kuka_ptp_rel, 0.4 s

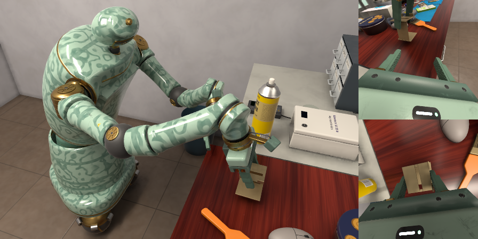R joints 123 33 -59 51 110 -115 -123, 815 -323 833, 37 13 -92, -4 -99 -15, 57. L joints 84 -15 -32 78 65 -75 161, 713 -195 806, 37 -85 -36, -91 -25 -35, 85. Torso joints 8. Camera 797 -871 1390, -26 76 -59, 95 32 0

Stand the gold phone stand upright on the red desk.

R: PTP_REL {A1 -2.42, A2 3.47, A3 1.20, A4 10.84, A5 8.84, A6 -3.37, A7 -5.68}
R: GRIP(46.3)
L: PTP_REL {A1 0.06, A2 -0.01, A3 0.01, A4 0.04, A5 0.01, A6 -0.06, A7 0.07}
